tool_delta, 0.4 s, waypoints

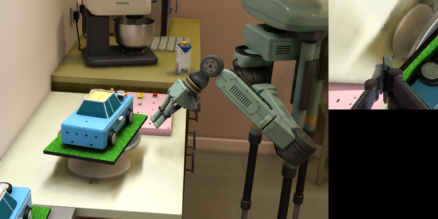R 12 700 1594, -64 76 -4, -62 -56 -55, 0. Base. Camera 1662, 2 38 92, 100 -5 0

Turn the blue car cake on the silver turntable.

R496503504500500500500 B500500500
